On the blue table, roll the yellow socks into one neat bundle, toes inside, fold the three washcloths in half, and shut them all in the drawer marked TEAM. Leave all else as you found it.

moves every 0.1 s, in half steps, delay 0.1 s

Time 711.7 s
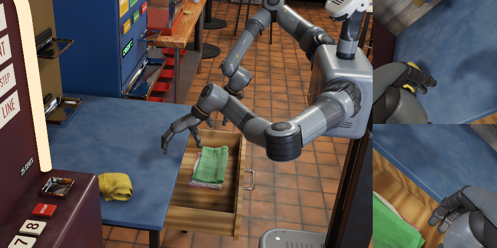C529 R536724661512599499401512509038t517519623i526574625m506574624r485574621e590617719 L499704585505600500600495506096t517512622i529394624m506393625r482393621e565651505

L439494447499484504500e496492503
L437492449499484504500e491490507
L438492451499484504500
L436494452499486504500
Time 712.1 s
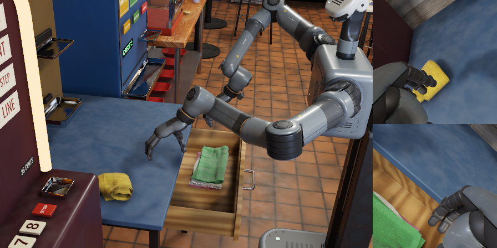C529 R536724661512599499401512509038t517519623i526574625m506574624r485574621e590617719 L485703573502600500598498518096t517512622i529394624m506393625r482393621e565649504

L434496452499486504500
L432496452499484504500
L430494452499484504500
L430494454499484504500
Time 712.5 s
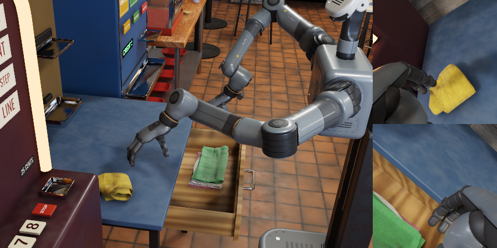C529 R536724661512599499401512509038t517519623i526574625m506574624r485574621e590617719 L468702562500600500595500531096t517512622i529394624m506393625r482393621e561650509

L435496460499486504500
L442498465499488504500
L453498473499490504500
L466498479e487494518
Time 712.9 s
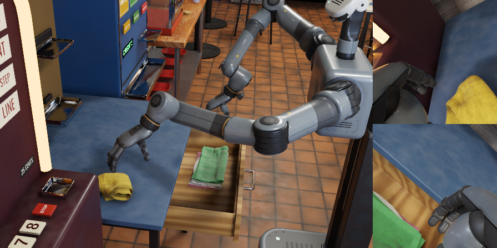C529 R536724661512599499401512509038t517519623i526574625m506574624r485574621e590617719 L456701554498600499592502539096t517512622i529394624m506393625r482393621e557651514

L484498490498498502500e491492509
L495498497e498496502
Le502504500
hold
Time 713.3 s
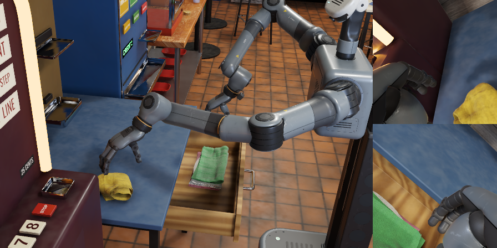C529 R536724661512599499401512509038t517519623i526574625m506574624r485574621e591617719 L451701552497600498591503542096t517512622i529394624m506393625r482393621e555651517

hold
hold
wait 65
Lt500501500i500498499
Lt500507498i501492496m500495498r500498499
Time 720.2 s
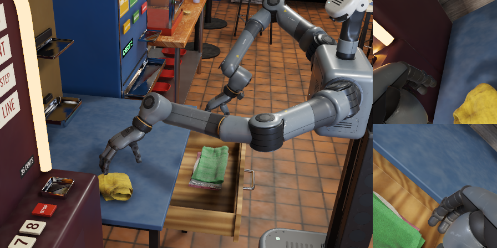C529 R536724661512599499401512509038t517519623i526574625m506574624r485574621e590617719 L451701552497600498591504542096t517512622i529394624m506393625r482393621e555651517

Lt500515493i501487493m500488493r499491495
Lt500520487i502482488m500482488r499487492
Lt501517488i502483487m500482486r498480485
Li501488489
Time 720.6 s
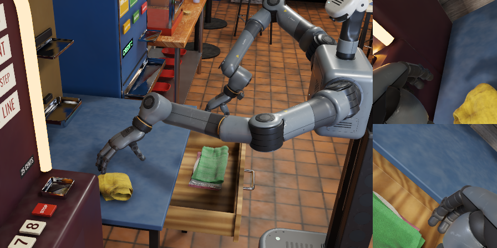C529 R536724661512599499401512509038t517519623i526574625m506574624r485574621e591617719 L451701552497600498591504542096t516530613i531379615m506379616r481383615e555651517

Lt500505495m500492494r499491492
Lr500496496
Lr500498498
L500502500t500495504i499505505m500507505r501506505
L498508502t500491508i499511509m500512509r501511509
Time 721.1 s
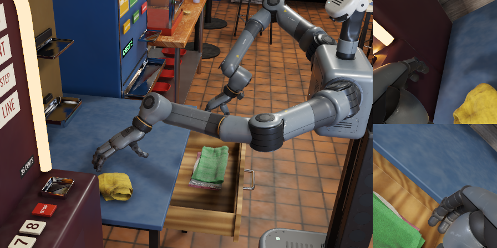C529 R536724661512599499401512509038t517519623i526574625m506574624r485574621e590617719 L451701552497600498591504542096t517537606i532370606m506369608r480370604e555651517

L495516505502500498500t500491508i500502501m500501500r501505505
L491524507t500490506i500506503m500503501r500504504
L487528510t500500501i500503503m500503503r500502502
L487532510502500498500t500499502i500502503m500504504r500504503
